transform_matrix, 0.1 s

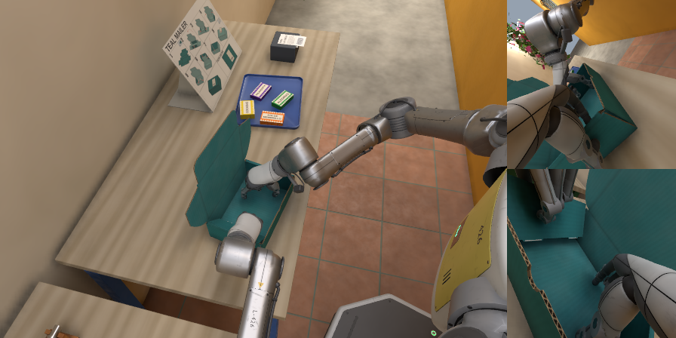R 619 -98 18, 6 -9 -99, 85 53 0, 52, tips 11 5 134, 16 100 135, 7 47 80, -11 44 71. L 570 67 55, 33 -9 -94, -11 99 -13, 14, tips 16 -29 122, 18 -71 122, 7 -47 75, -11 -44 67. Base. Camera 283 445 957, 34 -52 -78, -86 -52 -3
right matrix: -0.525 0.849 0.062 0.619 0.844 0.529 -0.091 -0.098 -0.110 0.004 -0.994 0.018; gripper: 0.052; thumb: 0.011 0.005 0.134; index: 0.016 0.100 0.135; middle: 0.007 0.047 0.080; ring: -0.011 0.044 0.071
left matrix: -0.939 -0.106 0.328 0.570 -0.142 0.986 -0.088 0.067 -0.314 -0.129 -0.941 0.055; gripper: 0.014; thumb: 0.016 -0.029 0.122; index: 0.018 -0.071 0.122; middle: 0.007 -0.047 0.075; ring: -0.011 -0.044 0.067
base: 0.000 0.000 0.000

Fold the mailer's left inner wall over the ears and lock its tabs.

right matrix: -0.522 0.851 0.054 0.617 0.846 0.525 -0.091 -0.102 -0.106 -0.002 -0.994 0.000; gripper: 0.038; thumb: 0.012 0.009 0.135; index: 0.017 0.090 0.135; ring: -0.011 0.043 0.072
left matrix: -0.933 -0.114 0.341 0.572 -0.121 0.993 0.000 0.070 -0.338 -0.041 -0.940 0.052; gripper: 0.009; thumb: 0.016 -0.033 0.121; index: 0.018 -0.067 0.122
base: 0.000 0.000 -0.001
